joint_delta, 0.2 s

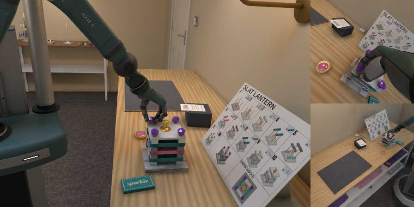R joints -86 18 122 7 18, 72 503 151, -19 -2 -98, 31 95 -8, 17, tips 11 32 123, 21 64 125, 5 65 125. Torso joints 615. Base. Camera 766 121 545, -80 46 -39, 48 88 5

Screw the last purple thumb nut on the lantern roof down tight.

R496498489524424487t503504499i500498499m500499500 B500500500
